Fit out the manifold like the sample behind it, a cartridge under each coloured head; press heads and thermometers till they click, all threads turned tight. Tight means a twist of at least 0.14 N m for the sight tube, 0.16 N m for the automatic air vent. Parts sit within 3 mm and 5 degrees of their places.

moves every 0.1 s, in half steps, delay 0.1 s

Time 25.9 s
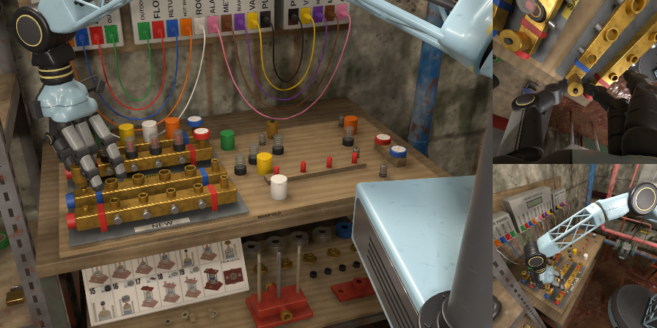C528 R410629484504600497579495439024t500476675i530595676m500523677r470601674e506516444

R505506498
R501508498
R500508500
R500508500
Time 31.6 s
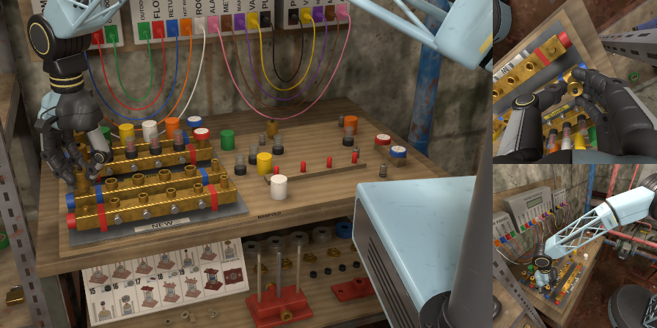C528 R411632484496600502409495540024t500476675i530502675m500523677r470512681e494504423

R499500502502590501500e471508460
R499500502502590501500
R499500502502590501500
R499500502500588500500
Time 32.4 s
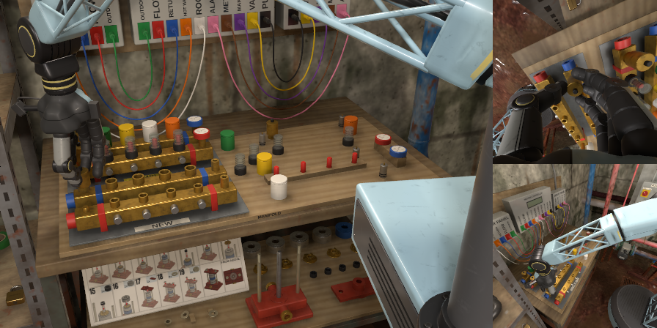C528 R411633484501600505521495598024t500476675i530502675m500523677r470512681e484508409

R501500503500586500500e480526479
R502500501500586500500
R502500501500586500500
R502500501500586500500
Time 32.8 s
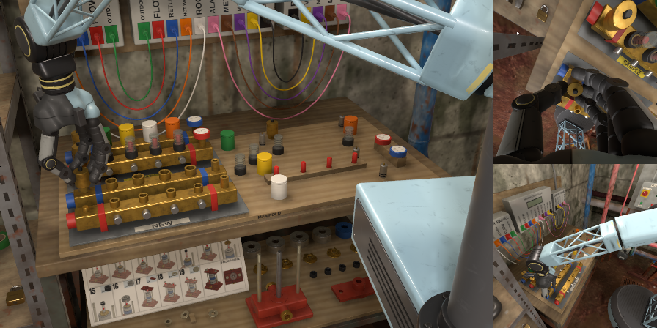C528 R411633484504600503576495565024t500476675i530502675m500523677r470512681e480513405

R502500501501586498500
R502500501501586498500
R503500499500588500500e483528478
R503500499500586500500e475542464
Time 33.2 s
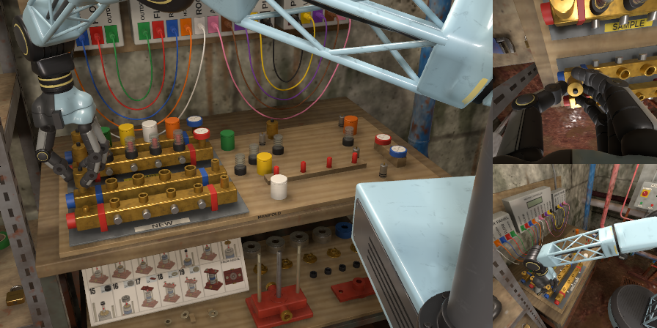C528 R411633484505600500600495505024t500476675i530502675m500523677r470512681e478518404

R503500499500574500500e479538470
R503500499500558500500
R503500499500534500500
R503500499500512500500
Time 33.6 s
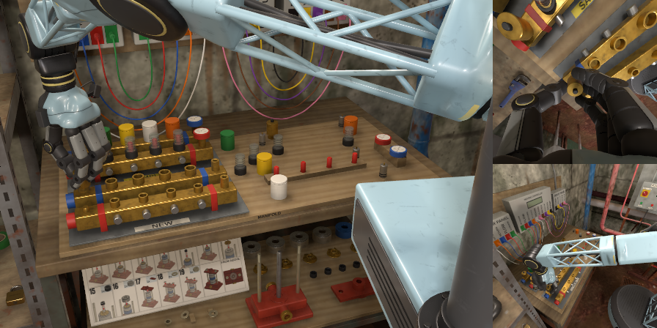C528 R411633485504600498589495455024t500476675i530502675m500523677r470512681e474525399

hold
hold
Rt500487500i500508503m500507500r500500498
Rt500488499m500506499
Ri500507503r500500498
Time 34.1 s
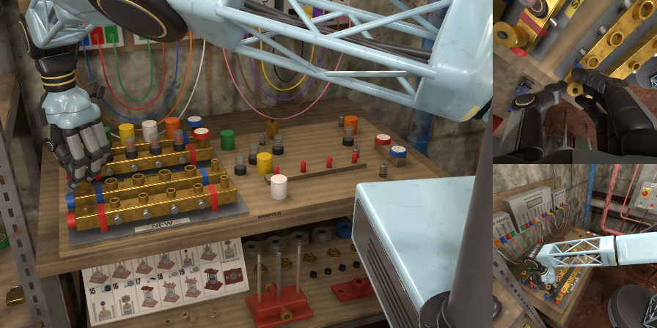C528 R411633484504600497584495446025t500474675i530503675m500523677r470511680e474525399

Rt500492499m500508499r500499499
Rt500499501m500504501
Rt500502501
Rt500504501m500500502
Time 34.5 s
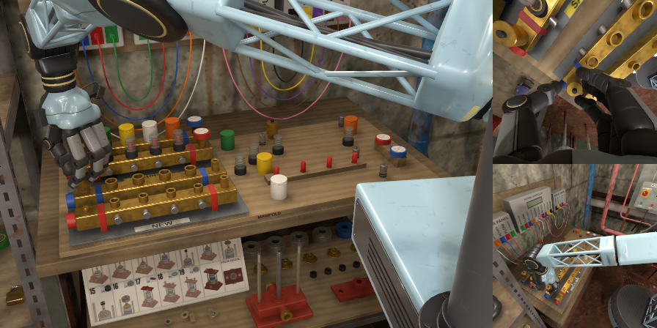C528 R411633484504600497584495446044t500463675i530510678m500531676r470511678e474525399

Rm500499501
hold
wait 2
R500498500500478500500
R500496500500452500500
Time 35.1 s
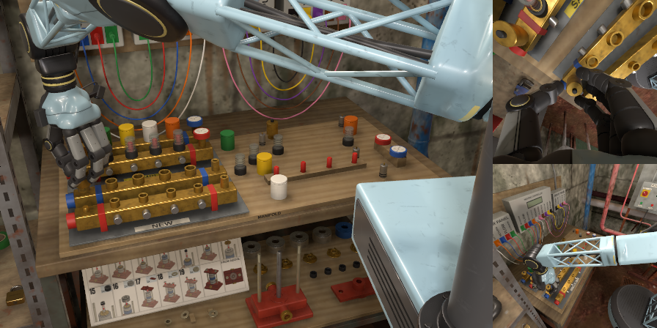C528 R411633484504600497584495446040t500467675i530510678m500531678r470511678e474525399

R502496501500432500500e514470519
R501498503500420500500e524458531
R499496502500414500500
R500498500500414500500
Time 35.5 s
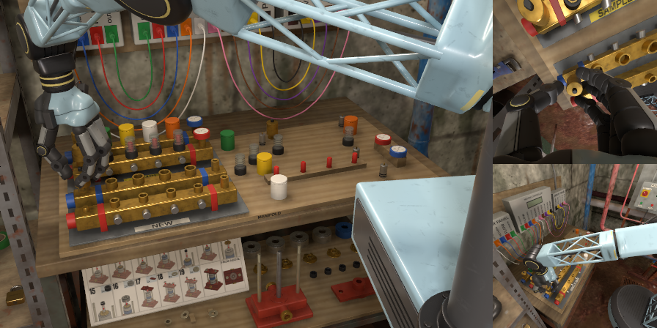C528 R411633484505600499598495483040t500467675i530510678m500531678r470510678e477519403

R499498497500414500500
R502498501500414500500
R502498501500414500500
R500498500500414500500
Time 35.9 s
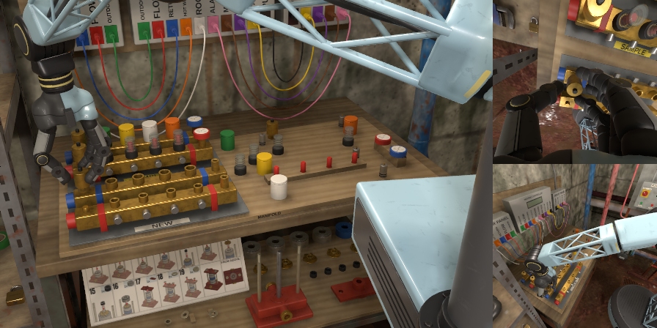C528 R411632485504600503584495554040t500467675i530510678m500531678r470510678e479515405

R501500498500414500500
R501500498500414500500
R500498500500414500500
R502500501500414500500
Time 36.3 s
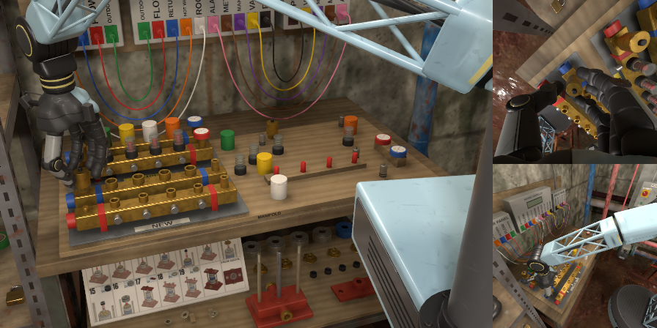C528 R411632484502600505533495594040t500467675i530510678m500531678r470510678e483510408

R502498501500414500500
R501498498500414500500
R501500498500414500500e520488525
R500500500498412499500
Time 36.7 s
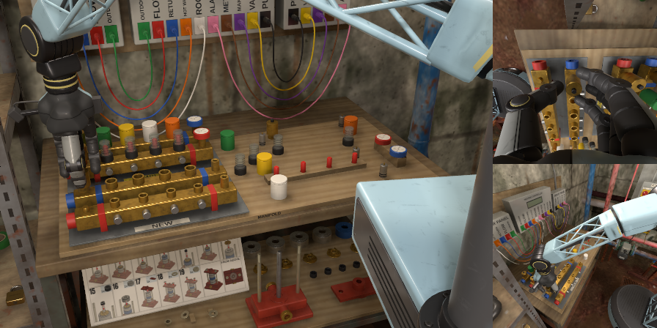C528 R411632484498600505468494595040t500467675i530510678m500531678r470510678e487505414

R502498501498410499500
R502498501500410500500
R503500499500410500500
R501500498500410500500
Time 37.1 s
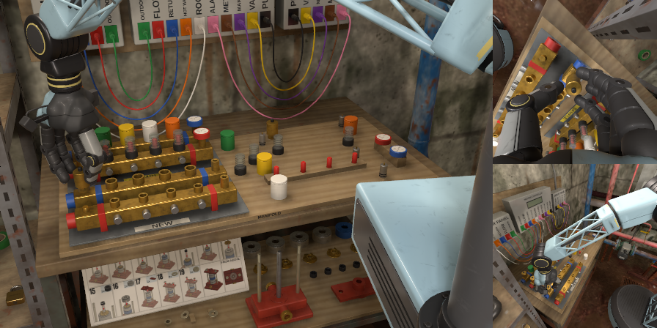C528 R411632484496600503416495554040t500467675i530510678m500531678r470510678e492504421

R502500501498410499500
R502498501498410499500
R502498501500412500500
R500500500500412500500e515512527
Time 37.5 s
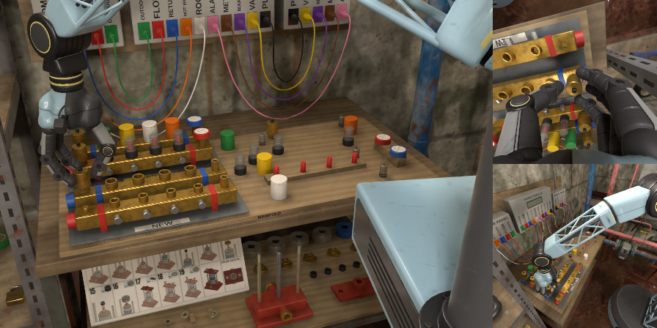C528 R411632484495600499401495488040t500467675i530510678m500531678r470510678e498504429

R500500500500410500500
R502500501498410499500
R502498501498410499500
R502500501500410500500
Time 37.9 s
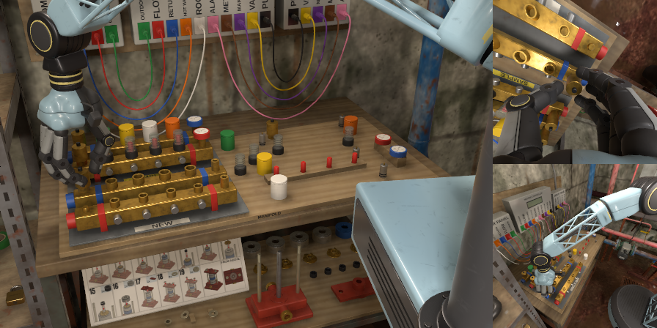C528 R411632484496600496431495428040t500467675i530510678m500531678r470510678e501507435

R500502500500410500500
R502500501500410500500
R500500500500410500500
R500498500500410500500
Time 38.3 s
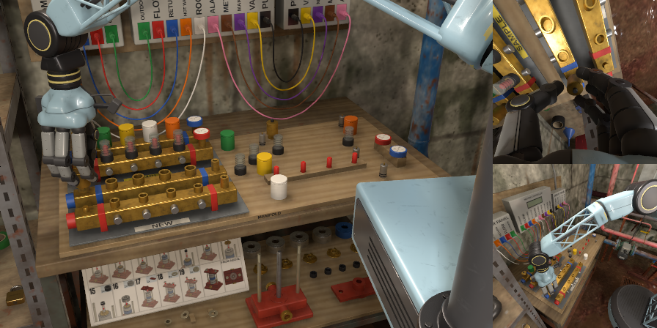C528 R411632484500600495493495400040t500467675i530510678m500531678r470510678e504511441

R500500500501410498500
R500500500501412498500
R503500499500424500500
R502498501500438500500
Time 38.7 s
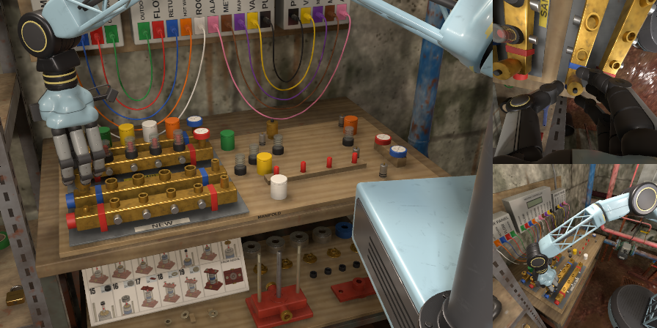C528 R411632484503600496557495418040t500467675i530510678m500531678r470510678e505515443

R502498501500462500500
hold
R500500500
hold
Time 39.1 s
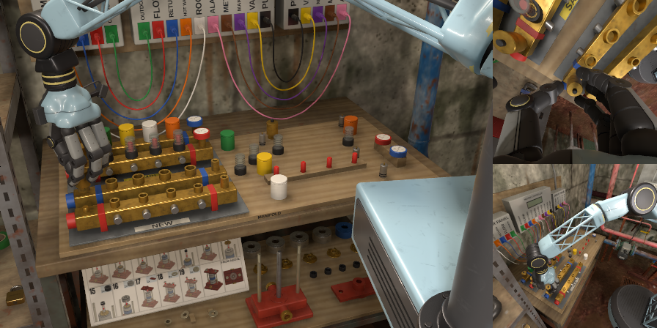C528 R411632484504600497579495439040t500467675i530510678m500531678r470510678e506516445

R500498500500500500500t500506500m500494500
Rt500508500m500488497
Rm500487496
R501500498m500487496
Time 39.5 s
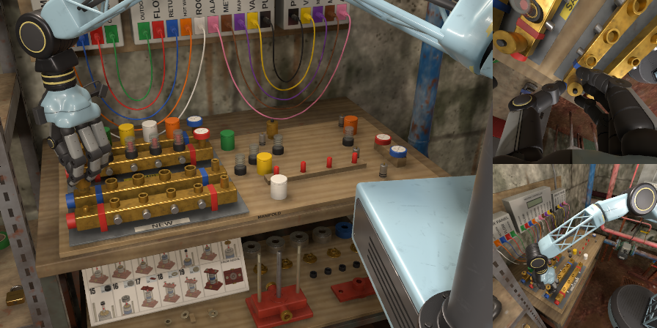C528 R411632484504600497579495439029t500472675i530510678m500524677r470510678e506516445

Rt500503500m500487495
Rt500505500
Rt500508500
Rt500510500
Rt500511499
Rt500511498
hold
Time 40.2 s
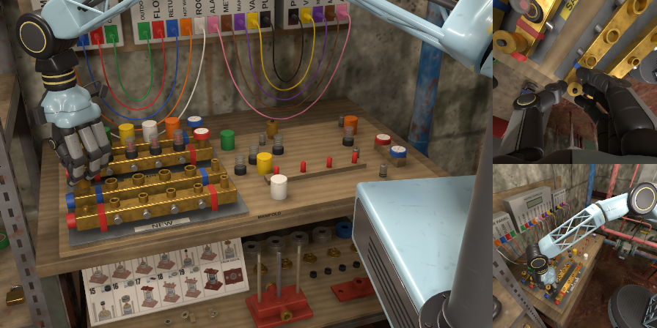C528 R411632484504600498579495439025t500475677i530510678m500524677r470510678e506516445

hold
R501500498498524499500
R501500498498548499500
R501500498500568500500
R501500496500582500500
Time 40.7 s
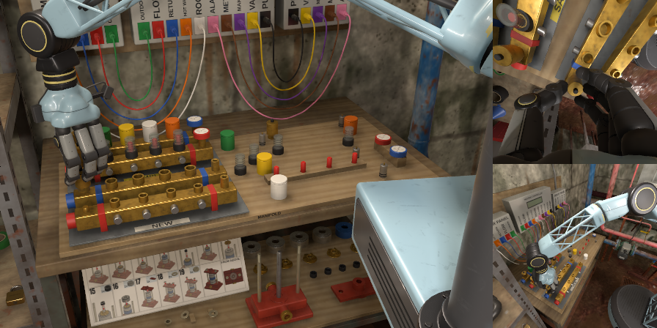C528 R411632484503600496562495422025t500476677i530510678m500524677r470510678e506516444

R501500496498590499500
R499502497498590499500
R499500497500590500500e487482478
R500500496500590500500
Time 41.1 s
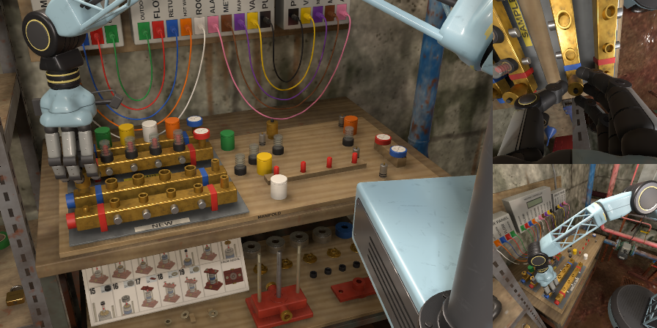C528 R411632484500600495501495400025t500476677i530510678m500524677r470510678e505513442

R497502497499590502500
R497500497499590502500
R497500497499590502500
R496502499499590502500
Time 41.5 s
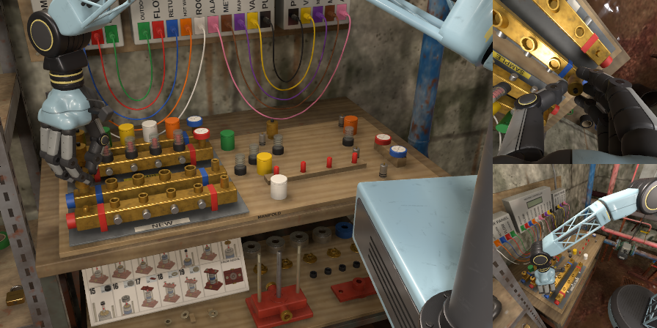C528 R412632484497600496438495422025t500476678i530510678m500524677r470510678e502508437

R496500499499590502500
R496500500500590500500
R494500500500590500500
R496502500501590503500
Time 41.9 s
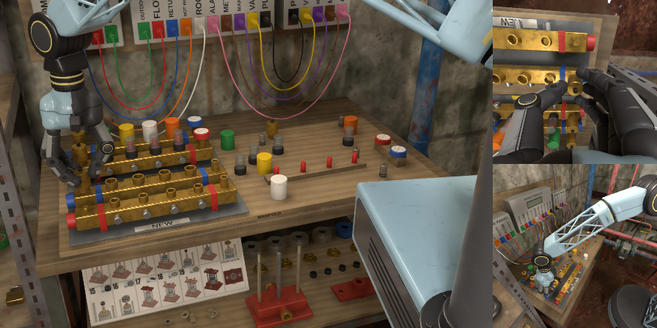C528 R411632484496600499402496479025t500475678i530510678m500524677r470510678e499505431

R496502500501590503500e474494462
R496502500501590503500
R496502500501590503500
R497502503501590503500t500501497
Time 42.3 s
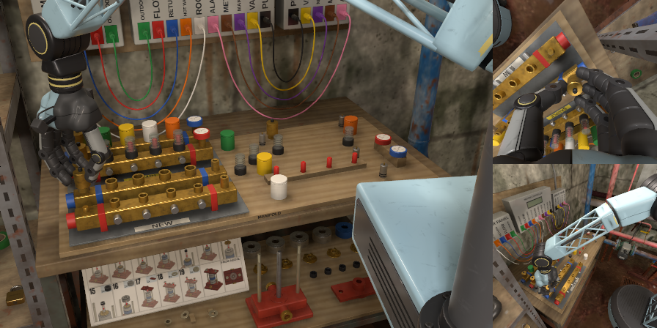C528 R411632484496600502407495537025t500475678i530510678m500523676r470510678e494504423

R497502503502590501500t500500496
R497500503502590501500t500498496
R500500500500588500500t500502496
R501498498500588500500t500507496
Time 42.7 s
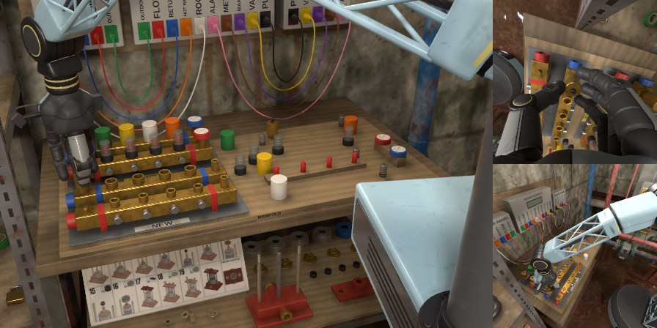C528 R411633485498600504459495591027t500471675i530510678m500521675r470510678e489505416

R503498499502590501500t500511497
R501498498502590501500
R501498498502590501500e477520471
R502498501500588500500
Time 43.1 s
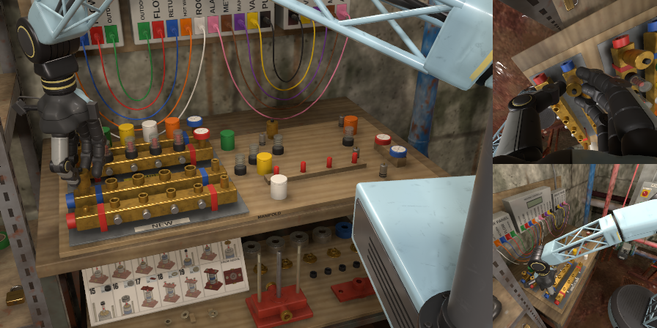C528 R411633485501600505526495597025t500473674i530510678m500522676r470510678e484509410

R500498500500588500500m500488496
R502498501500590500500t500508498
R501498498502590501500
R501498498502588501500e483522483
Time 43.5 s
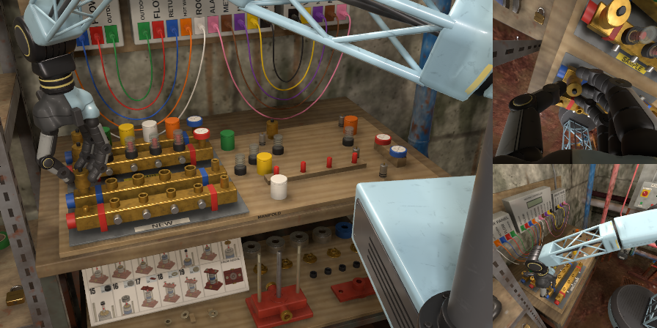C528 R411633485504600503581495559025t500474674i530510678m500522676r470510678e480514406

R501498498500588500500
R500498500500590500500
R500498500500590500500
R501498498500588500500
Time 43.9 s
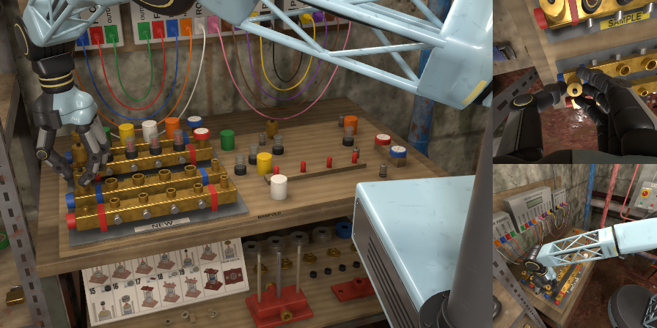C528 R411633485506600500600494495025t500474675i530510678m500523676r470510678e477518404

R501498498501586503500
R501498498501574503500
R501498498500558500500e494512493
R498498499500532500500
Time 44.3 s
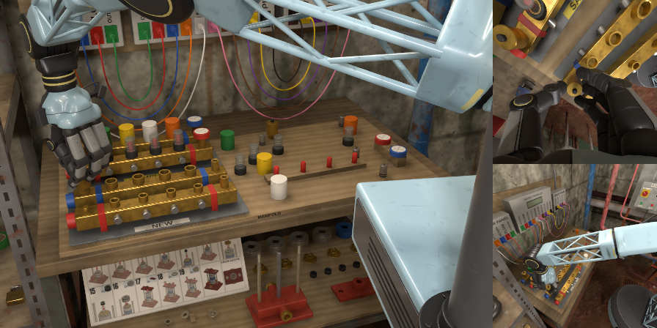C528 R412633485504600497580495440025t500474675i530510678m500523676r470510678e476521403

R498498499500510500500
hold
hold
Rt500493500m500507499
Rt500489500m500506499
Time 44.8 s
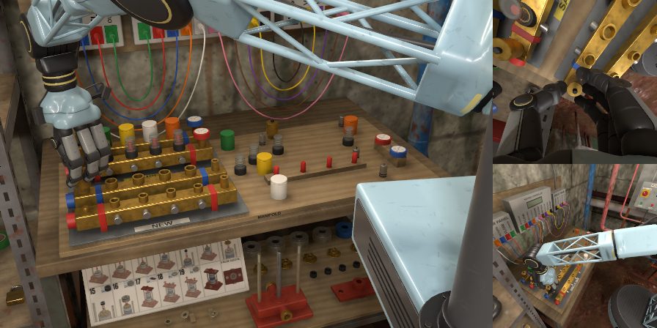C528 R412633485504600497573495432025t500474675i530510678m500523676r470510678e476522402

Rt500486499m500506498
Rt500494500m500507500
Rt500501501m500504502
Rt500504501m500501502
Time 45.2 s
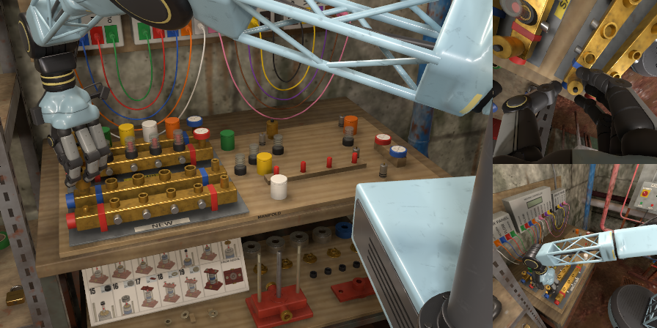C528 R411633484504600497574495433043t500463674i530510678m500529675r470510678e476522402

Rt500504501m500499502
hold
Rm500499501
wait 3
R503500499500478500500
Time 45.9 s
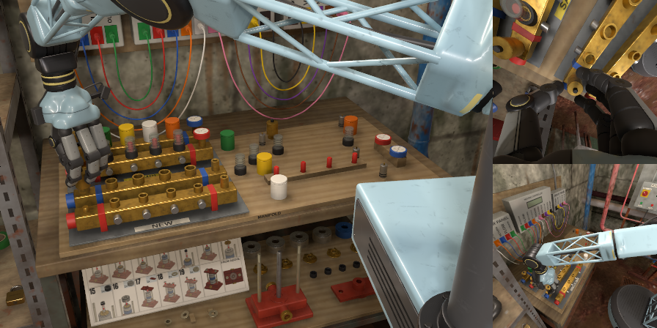C528 R411633485504600497574495433040t500467675i530510678m500531678r470510678e476522402

R503500499500452500500
R502498501500430500500
R500498500500418500500
R500500500500412500500
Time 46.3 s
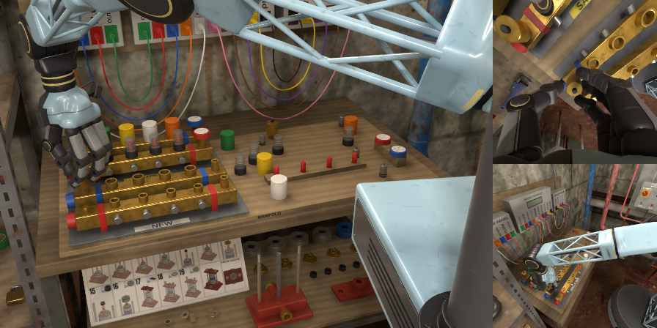C528 R412633485505600498591495460040t500467675i530510678m500530678r470510678e477520403

R500498500500410500500e506484502
R500498500500412500500
R501500498500412500500
R502500501500410500500
